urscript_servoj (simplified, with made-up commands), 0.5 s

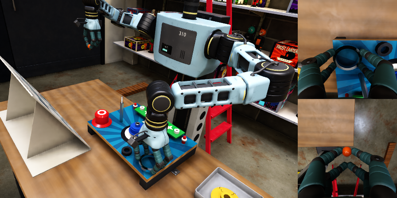R joints 122 102 -98 130 -80 112 -60, 307 -394 221, 0 0 -100, 0 -100 0, 16, tips 20 -17 131, 19 15 130, -19 6 128, -19 -6 128. L joints 90 55 -99 93 -91 81 -52, 505 282 69, 0 0 -100, 0 -100 0, 52, tips 19 34 131, 19 -34 131, -19 -34 131, -19 34 131. Torso joints 716. Base. Camera 850 576 534, -63 -60 -49, -73 68 10
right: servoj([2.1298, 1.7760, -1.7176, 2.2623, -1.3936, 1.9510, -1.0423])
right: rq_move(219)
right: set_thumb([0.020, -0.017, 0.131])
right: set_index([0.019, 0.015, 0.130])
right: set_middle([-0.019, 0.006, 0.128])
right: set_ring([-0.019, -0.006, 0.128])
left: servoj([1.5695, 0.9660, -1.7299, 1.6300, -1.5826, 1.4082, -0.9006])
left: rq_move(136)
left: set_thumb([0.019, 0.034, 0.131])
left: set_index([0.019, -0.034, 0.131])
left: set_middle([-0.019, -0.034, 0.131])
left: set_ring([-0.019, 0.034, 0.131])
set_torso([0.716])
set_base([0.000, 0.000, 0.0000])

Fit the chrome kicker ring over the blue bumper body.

right: servoj([2.1346, 1.7719, -1.7119, 2.2586, -1.3865, 1.9588, -1.0401])
right: rq_move(255)
right: set_thumb([0.019, -0.007, 0.127])
right: set_index([0.014, 0.000, 0.124])
right: set_middle([-0.019, -0.001, 0.125])
right: set_ring([-0.019, 0.001, 0.125])
left: servoj([1.7888, 0.9547, -1.6829, 1.6868, -1.4418, 1.6219, -0.8375])
left: rq_move(170)
left: set_thumb([0.019, 0.020, 0.128])
left: set_index([0.019, -0.013, 0.126])
left: set_middle([-0.019, -0.012, 0.126])
left: set_ring([-0.019, 0.012, 0.126])
set_torso([0.713])
